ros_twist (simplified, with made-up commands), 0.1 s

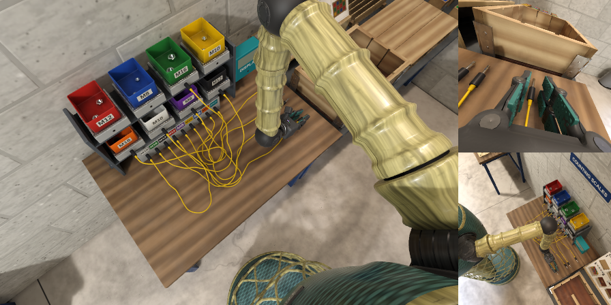R 505 -570 35, -9 -89 -45, -99 10 -1, 25. Camera 306 33 984, 29 -28 -92, -72 -70 -2

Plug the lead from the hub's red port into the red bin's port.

twist: {linear: {x: -0.001, y: 0.001, z: -0.024}, angular: {x: 0.00, y: 0.00, z: 0.00}}
gripper: {position: 0.025}
